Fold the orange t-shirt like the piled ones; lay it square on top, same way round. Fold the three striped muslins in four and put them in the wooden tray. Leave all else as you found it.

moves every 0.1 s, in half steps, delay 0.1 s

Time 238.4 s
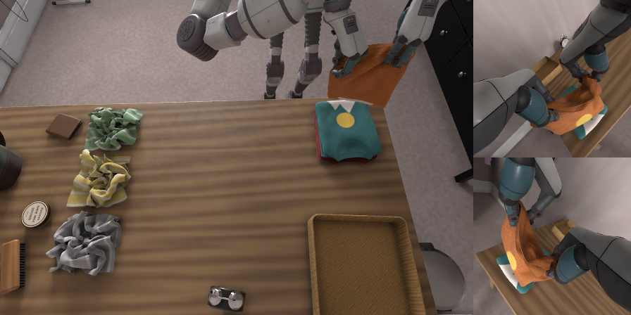C566 R565652387500600500538500407000t522545653i530564655m507559654e457657429 L598644388500600500531500595002t522459654i530437655m507436654e705633456

hold
hold
L500500500
hold
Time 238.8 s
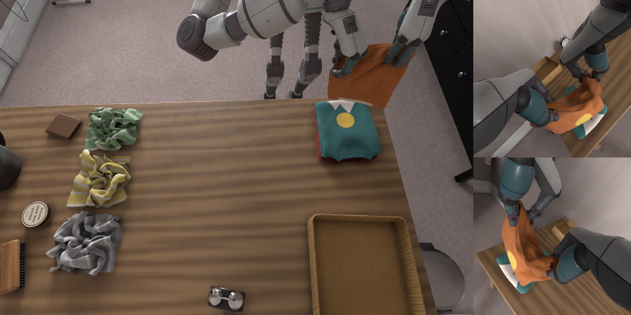C566 R565652387500600500538500407000t522545653i530564655m507559654e457657429 L598644388500600500531500595002t522459654i530437655m507436654e705633456

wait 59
Ri498473487
hold
hold
hold
hold
hold
hold
hold
hold
hold
hold
hold
hold
hold
hold
hold
Rt504538483
hold
hold
hold
hold
hold
hold
hold
hold
hold
hold
hold
hold
hold
hold
hold
hold
hold
hold
hold
hold
hold
hold
hold
hold
R496502501 L497502506
R492506503 L493504510500498500500
R487512504 L488510519
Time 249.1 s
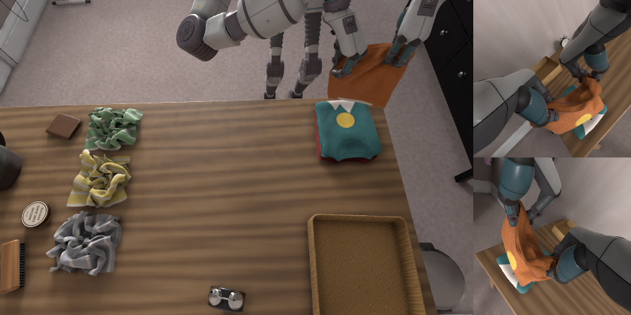C566 R565653387500600500538500407000t522545653i531564655m507559654e457657429 L598644389500600500530500595002t522459654i530437655m507436654e705633456

R483516506 L483512523500496500500
R480520506 L479516527501496499500
R482524505503498500500 L479520527503496500500
R487528502504498499500 L483528520504496501500
